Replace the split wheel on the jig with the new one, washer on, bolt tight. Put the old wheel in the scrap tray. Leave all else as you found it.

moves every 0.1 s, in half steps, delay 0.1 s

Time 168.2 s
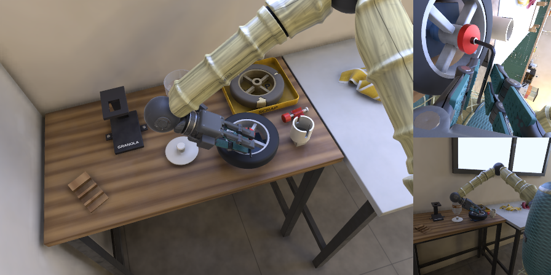C555 R516673369587550499549414490020e566583398

hold
hold
R499500499500500500487
hold
hold
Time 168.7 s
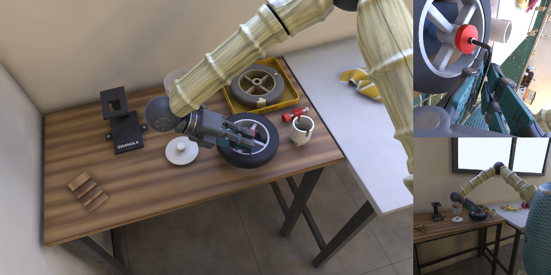C555 R516672369587550501550413492005e566582397

hold
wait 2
R500490500
R497482497499500501500e503480491
R480474495495500509500e495464482
R459472491489496517500e486452471
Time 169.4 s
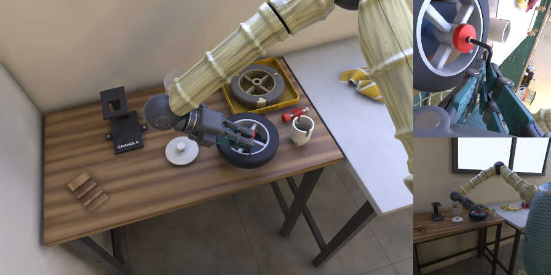C555 R516670369587550500550414493004e566580397

R423484485480492530500e469438454
R395500481473490540500e462450456
R379512480470488546500e473488482
R379522480469484550500
R379524482469484553500
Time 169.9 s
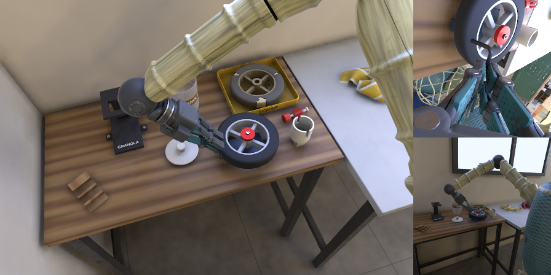C555 R494668365569572494572432513004e558570388

R378522478472482553500
R376520477475482553500
R378522478476482554500
R379522480480480556500
R379522480482480557500
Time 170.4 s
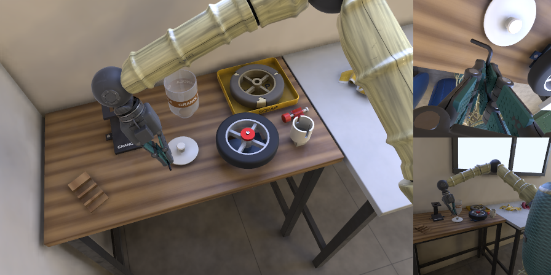C555 R460674359531593481589478540004e553579391

R378520478485480557500
R379520480485480557500
R379522482488480557500
R386526484492482555500
R405532485494486547500
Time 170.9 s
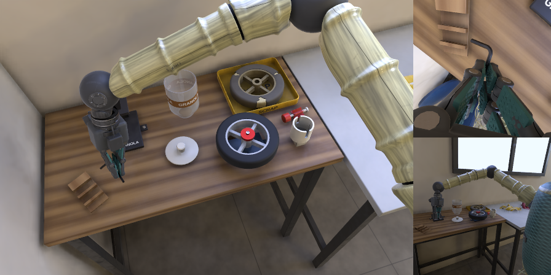C555 R427680354488594469577528557004e547593394

R429534488495490537500
R460530493498494523500
R483524498499498513500
R496514499
hold
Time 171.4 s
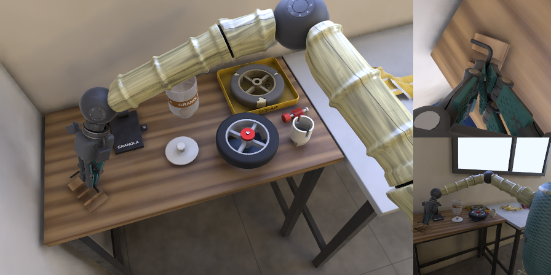C555 R410688351466587464560550563004e543604396

hold
hold
R500500497
R498504493
R497506492500502500500
R498508493
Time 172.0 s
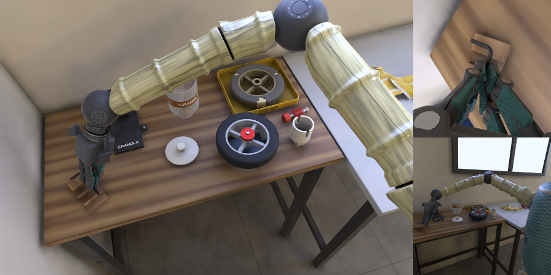C555 R410689350465586464560550562004e542604396

R500508497
R500508500
R500510500
R501510499
R501508499
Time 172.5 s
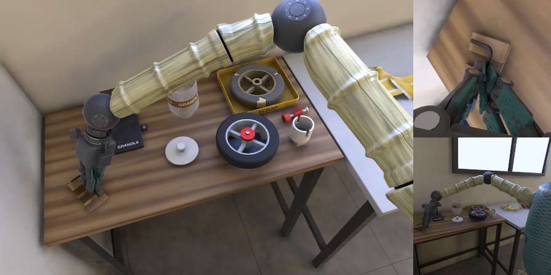C555 R410692350465586464560550562004e542605396

R500508500
R500510500
hold
hold
hold
hold
